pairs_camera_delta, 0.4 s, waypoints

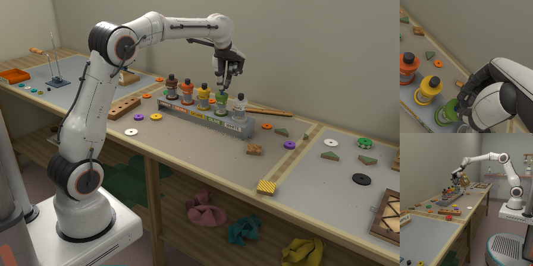R 92 -196 1381, -1 86 50, 39 -46 80, 12, tips 20 49 176, 35 83 179, 8 82 178, -14 62 79, -31 60 72. Base. Camera 1518, 1 -86 -50

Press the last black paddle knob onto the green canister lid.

position x=-1 y=+3 z=+2 rotation rx=-0.1 ry=+0.0 rz=-0.6 grip=-12 thumb thumb_x=+4 thumb_y=+25 thumb_z=-9 index index_x=-4 index_y=-15 index_z=-6 middle middle_x=-1 middle_y=-12 middle_z=-6 ring ring_x=-1 ring_y=+0 ring_z=+0 little little_x=+1 little_y=+0 little_z=+0 | base forward=+0 left=+0 turn_left=+0.0
